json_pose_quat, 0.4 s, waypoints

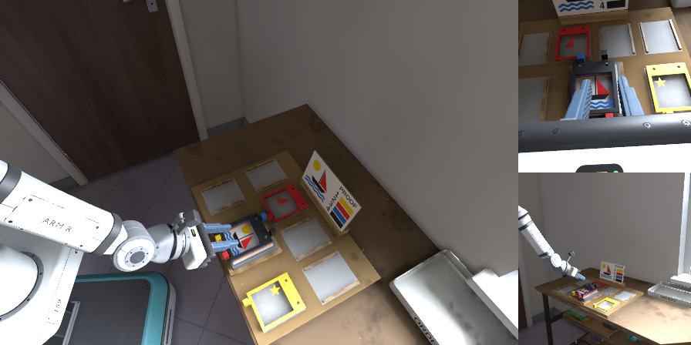R 597 62 927, 72 31 -62, 39 -92 0, 33. Base. Camera 657 -212 1548, 3 59 -81, 100 -5 0
{"arm": {"position": [0.597, 0.062, 0.927], "rotation": [0.087, -0.881, -0.181, -0.429], "gripper": 0.033}, "base": [0.000, 0.000, 0.000]}

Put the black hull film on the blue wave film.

{"arm": {"position": [0.586, 0.057, 0.933], "rotation": [0.087, -0.882, -0.181, -0.427]}}
